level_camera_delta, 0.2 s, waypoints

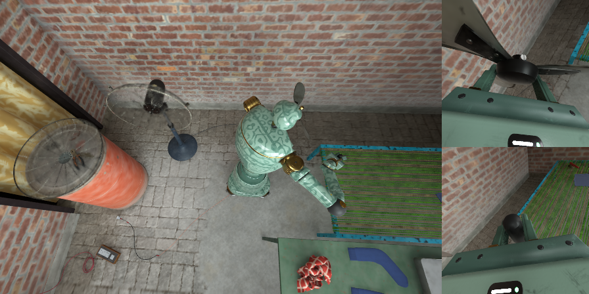R 793 1316 497, 73 43 53, 59 -1 -81, 26. L 532 1344 903, 56 52 65, 31 59 -74, 72. Base. Camera 2359, -4 91 40, 100 4 0

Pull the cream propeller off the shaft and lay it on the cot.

R500500499500500500474 L500499499500500500492 B530499475
